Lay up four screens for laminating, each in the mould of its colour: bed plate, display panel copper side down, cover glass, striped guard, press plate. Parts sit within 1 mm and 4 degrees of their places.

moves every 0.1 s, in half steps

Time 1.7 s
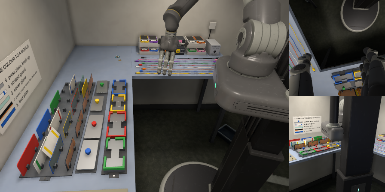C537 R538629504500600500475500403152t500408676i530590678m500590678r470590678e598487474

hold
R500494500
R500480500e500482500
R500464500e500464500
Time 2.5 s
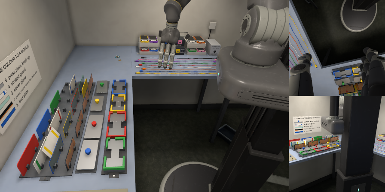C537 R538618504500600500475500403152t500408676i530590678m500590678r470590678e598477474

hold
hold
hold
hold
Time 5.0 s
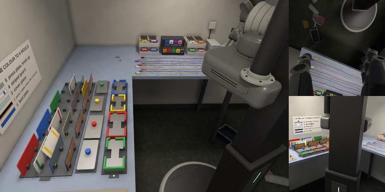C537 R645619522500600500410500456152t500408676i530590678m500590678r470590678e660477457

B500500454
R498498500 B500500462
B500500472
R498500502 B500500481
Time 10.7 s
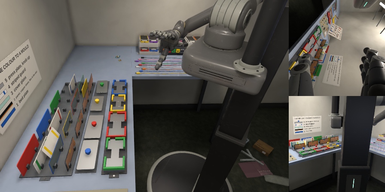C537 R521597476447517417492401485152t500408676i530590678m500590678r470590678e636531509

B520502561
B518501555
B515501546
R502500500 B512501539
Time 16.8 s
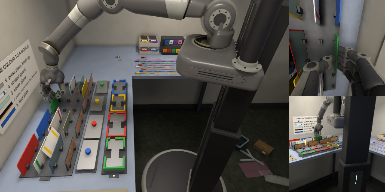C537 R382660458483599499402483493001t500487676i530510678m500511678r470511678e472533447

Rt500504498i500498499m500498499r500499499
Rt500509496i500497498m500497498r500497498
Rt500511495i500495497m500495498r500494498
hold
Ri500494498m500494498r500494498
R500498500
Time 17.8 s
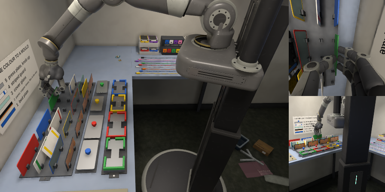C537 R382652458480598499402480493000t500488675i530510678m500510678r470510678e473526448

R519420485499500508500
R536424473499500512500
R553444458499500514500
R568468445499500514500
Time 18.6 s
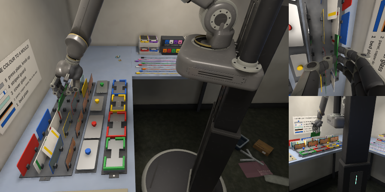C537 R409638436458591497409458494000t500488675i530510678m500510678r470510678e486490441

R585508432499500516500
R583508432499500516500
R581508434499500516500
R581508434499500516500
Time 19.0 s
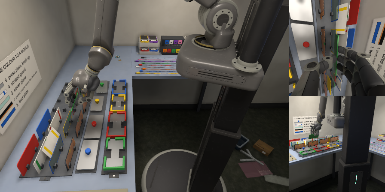C537 R427639421447585497415447494000t500488675i530510678m500510678r470510678e488485432

R583510432499500518500e495508464
R583514434499500518500e487522463
R581520436499498516500e481536453
R579524434499498516500
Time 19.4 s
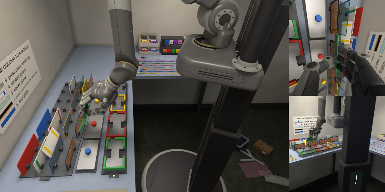C537 R445642407437577496423437495000t500488675i530510678m500510678r470510678e486489422

R579528434499500516500
R579532436499500518500
R577534437499500518500
R575534439499500516500
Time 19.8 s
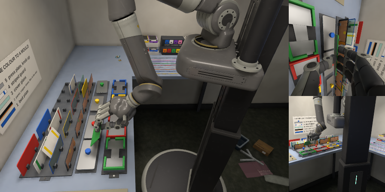C537 R460648394429570495430428495000t500488675i530510678m500510678r470510678e481505407

R570532445499500514500
R564528449499500512500
R557522454499500510500
R549518461499500508500
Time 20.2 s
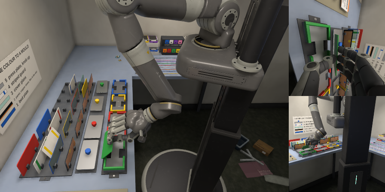C537 R474654383423563495437423496000t500488675i530510678m500510678r470510678e482522391

R538514471
R528510480500500504500
R513504489
R504502496
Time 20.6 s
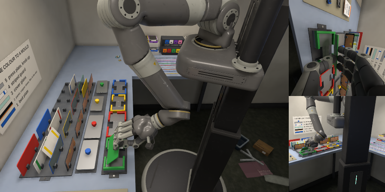C537 R480656378421561495439421496000t500488675i530510678m500510678r470510678e485529383

Re496500506
hold
hold
hold
R500510502
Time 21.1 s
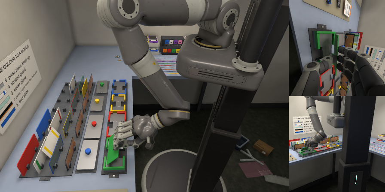C537 R480656378421561495439421496000t500488675i530510678m500510678r470510678e484529384

R498518502
R498520500500498500500
R496518500
R494514500
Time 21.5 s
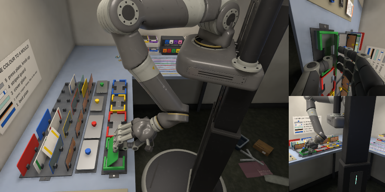C537 R479660378421561494439421496000t500488675i530510678m500510678r470510678e484533383

R494508502
hold
R500500500
hold
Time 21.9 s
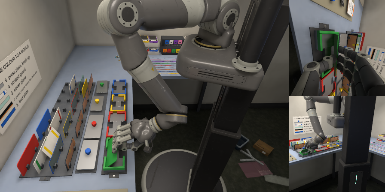C537 R479661378421561494439421496000t500488675i530510678m500510678r470510678e484534383

hold
R502502500500500494500t500505498i500497499m500497499r500497499
R504506500501500488500t500499500i500499500m500499500r500499500
R504508502501500480500t500498500i500502500m500502500r500502500
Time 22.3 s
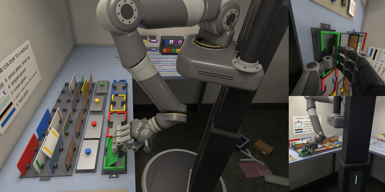C537 R479662378424564494436423495000t500487676i530510678m500510678r470510678e483532385

R504508500502500474500t500497500i500503500m500503500r500503500e483456545
R500508500502500470500t500497500i500505500m500505500r500505500e482448555
R498508502502500470500t500492500i500509500m500508500r500508500e484446555
R496508500502500468500t500490500i500511500m500510500r500510500
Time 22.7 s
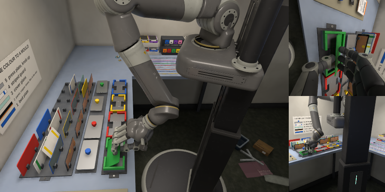C537 R480664378436577496424436495006t500484676i530513678m500513678r470513678e480522395

R496512500502500468500m500508500r500508500
R498516500502500470500
R500518500500500472500
R502514498499500480500m500501500r500501500
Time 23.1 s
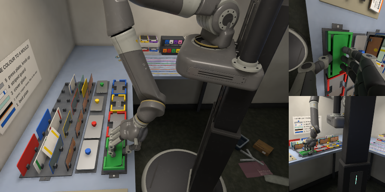C537 R480668378457590497410457494024t500475676i530523678m500522678r470522678e479515403

R506510500501500490500
R508504501500500496500
R510500501
R508492503500500498500
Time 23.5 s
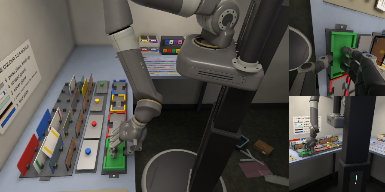C537 R482670378461592497408461494025t500475676i530523678m500523678r470523678e479515404

R506482500500500496500
R500464500500500494500
R490452499500500494500
R456452497501500492500
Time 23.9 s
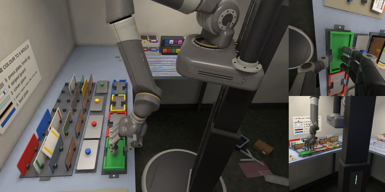C537 R481662378464593498407464493025t500475676i530523678m500523678r470523678e481506405

R424458494501500492500e523438520
R402468491499500492500e519454515
R394478492496500494500
R392482492494498494500
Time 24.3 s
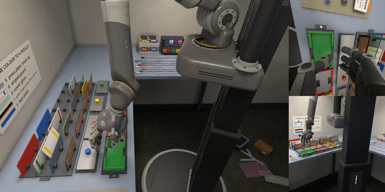C537 R462656377470595497405470494025t500475676i530523678m500523678r470523678e486495408

R396484492494498494500
R416486492494498496500
R440492494496498498500
R452496497496498498500
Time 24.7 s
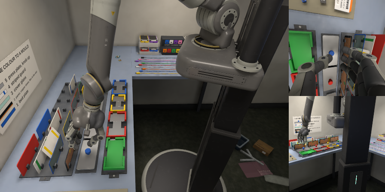C537 R443653375474596493404473493025t500475676i530523678m500523678r470523678e490493398

R450494494
R432494493496500498500e532530412
R409492489496500496500e515548433
R394494494500500494500e502564448
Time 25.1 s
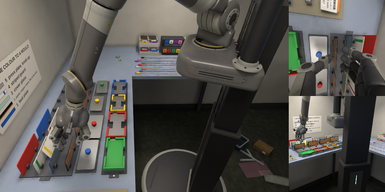C537 R428652373476597489403476494025t500475676i530523678m500523678r470523678e496500381

R392494492502500494500e493572461
R395496488504500496500e486580473
R395496488506502496500
R400498491508502497500
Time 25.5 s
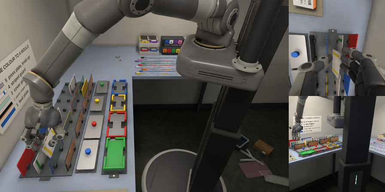C537 R408651372480598492402480493025t500475676i530523678m500523678r470523678e493518374

R410502493506502498500
R428506493504502498500
R452512495504500500500
R472514494
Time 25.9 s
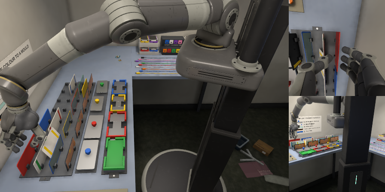C537 R389652370484599499402484493025t500475676i530523678m500523678r470523678e487536379

R488508497500500502500
hold
hold
hold
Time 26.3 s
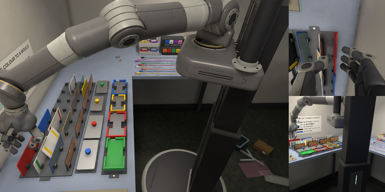C537 R388653370483599499402483493025t500475676i530523678m500523678r470523678e486538380

hold
R500504500t500505500i500495500m500496500r500496500
R500508500
R500514502t500505500i500495500m500496500r500496500
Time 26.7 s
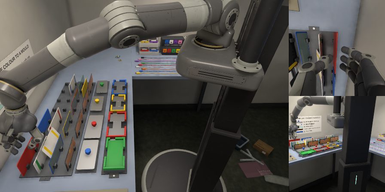C537 R388654370483599499402483493019t500477676i530520678m500520678r470520678e486539380

R500514502t500505500i500495500m500495500r500496500
R500514500t500505500i500495500r500496500
R500512500t500505500i500495500m500495500r500496500
R502510502t500505500i500495500m500495500r500496500
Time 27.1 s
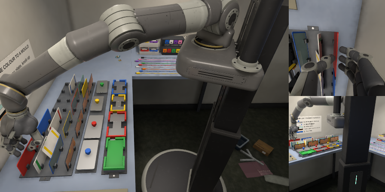C537 R388657370483599499402483493009t500483676i530515678m500515678r470516678e485542380

R500506502t500505500i500495500m500495500r500496500
R500502500t500505500i500495500m500495500r500496500
Rt500505500i500495500m500495500r500495500
Rt500499500i500499500m500495500r500495500
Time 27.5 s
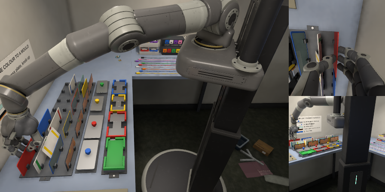C537 R388658370483599499402483493000t500487676i530510679m500511678r470511678e485542381

Rm500500499r500495500
Rt500506497i500497498m500498498r500499499
Rt500512495i500495497m500497498r500499498
Rt500515494i500493497m500495498r500498498
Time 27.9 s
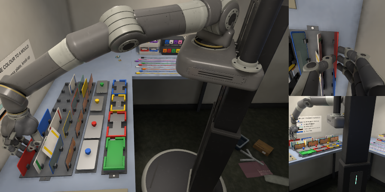C537 R388658370483599499402483493000t500487676i530509678m500510678r470510678e485542380

Rt500513495r500496498
Rm500494498r500495498
Rt500511495
R500498502
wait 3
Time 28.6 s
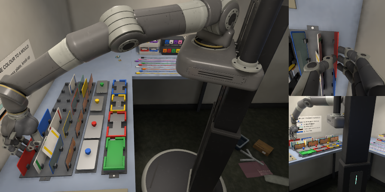C537 R388658370483599499402483493000t500488676i530510678m500510678r470510678e485542381

R500486500500500502500
R500470500
R502446500500500504500
R508428505500500506500e522430476
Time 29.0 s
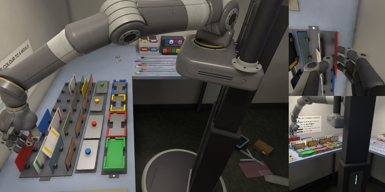C537 R388650370480598498402480494000t500488676i530509678m500510678r470510678e487536379

R521418510499500510500
R537424521501500514500
R554448528499500516500
R565472537499500516500
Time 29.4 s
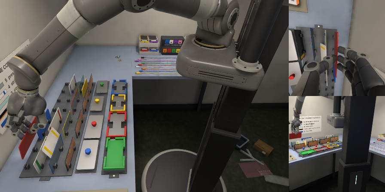C537 R395637374471596497405471494000t500488676i530509678m500510678r470510678e495513374

R569488539501500514500
R569498539501500514500
R569506539499500514500e495424570
R560508536499500512500e477438595
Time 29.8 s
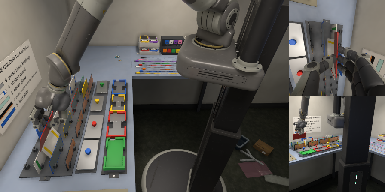C537 R412636383459591497409458494000t500488676i530509678m500510678r470510678e498494383

R544506529502502506500e470456606
R534504523502502504500e468472606
R537504519500500506500e470480602
R533500516497498508500e480488583
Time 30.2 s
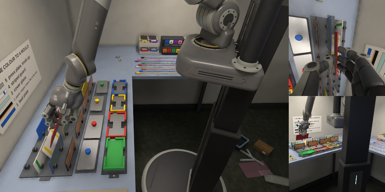C537 R419636388454589497412454494000t500488676i530509678m500510678r470510678e491487406

R533500518497498508500e488494561
R556508532499500512500e487496569
R581510544499500518500
R593512551499500520500
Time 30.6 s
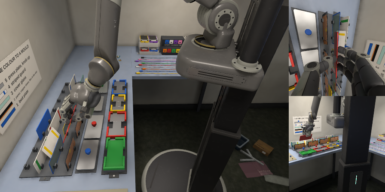C537 R433637396444583496417444494000t500488676i530509678m500510678r470510678e489486422

R592518553499500520500
R591528549499500520500
R589536549499500520500
R587540550499500520500
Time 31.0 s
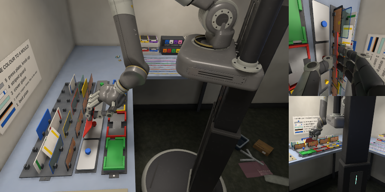C537 R452643406433574495427432495000t500488676i530509678m500510678r470510678e482495432

R585542550499500520500e451618541
R579542548501500518500
R573540547501502514500
R567534547501502512500
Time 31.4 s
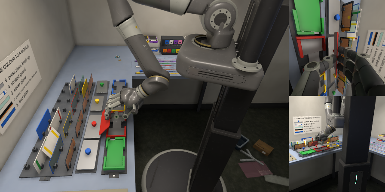C537 R468651415424565494435424496000t500488676i530509678m500510678r470510678e473520441

R559528542501500510500
R546522533502500506500
R530514522502500504500
R515508511
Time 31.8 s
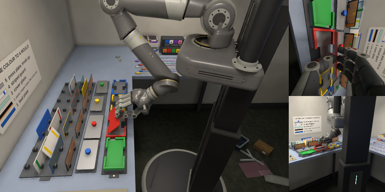C537 R477654421421562494438421496000t500488676i530509678m500510678r470510678e472536450

R506504504500500502500
hold
hold
hold
R498510500500502498500
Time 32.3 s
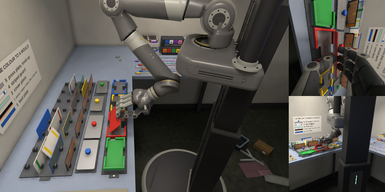C537 R477655422421561494439421496000t500488676i530509678m500510678r470510678e472538451

R498522500498504498500
R498524500
R498518500
R496512500
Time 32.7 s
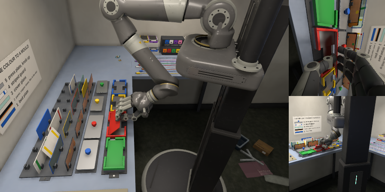C537 R477659421421562495439421498000t500488676i530509678m500510678r470511678e472542451

R494508502
hold
hold
hold
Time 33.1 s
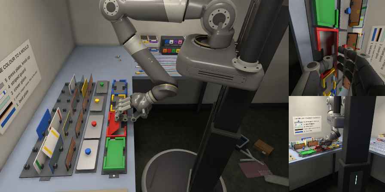C537 R476660422421562495438421498000t500488676i530509678m500510678r470511678e472542451

R502504500500500494500t500508496i500495498m500496498r500495498
R504508500501500488500t500503499i500498500m500499500r500498500
R504508502501498480500t500499500i500501500m500501500r500501500
R504510502502498474500t500498500i500502500m500502500r500503500
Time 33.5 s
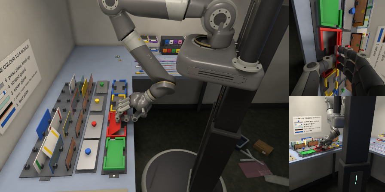C537 R477662422429570495430428497001t500487676i530510678m500511678r470511678e472536446

R502512500502500472500t500497500i500504500m500504500r500504500
R500512500502500470500t500496500i500504500m500505500r500505500
R498512500504498468500t500488500i500512500m500511500r500510500
R498516498504498468500
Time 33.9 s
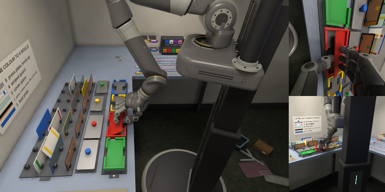C537 R478665422445584496417445495015t500479676i530517678m500518678r470518678e473521438

R500520496502500470500t500493500
R502520498502500472500
R506514500501498480500
R506510500501500490500
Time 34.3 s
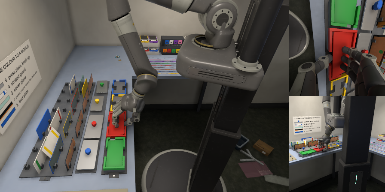C537 R479669422460592497409460494024t500475676i530523678m500523678r470523678e475513433

R508506501500500496500
R508500501500500498500
R508492503500500498500
R506482500500500496500
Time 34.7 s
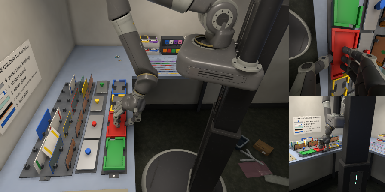C537 R480669422462592497408462494024t500475676i530523678m500523678r470523678e475512433

R502468500500500494500
R492454499500500494500
R464452497500500494500
R434456495501500492500
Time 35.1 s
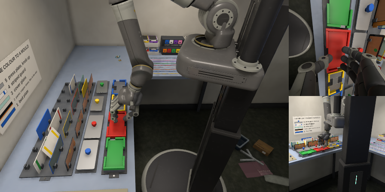C537 R475659421466594498406466494024t500475676i530523678m500523678r470523678e480499432

R412466494501500492500
R402474491500500494500
R400480491500500494500
R400482493500500494500
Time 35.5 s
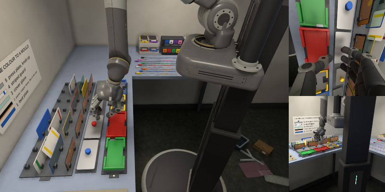C537 R457654420470595498405470493024t500475676i530523678m500523678r470523678e485490428

R400486493500500496500
R400488491500500496500
R400490491500500494500
R400492493
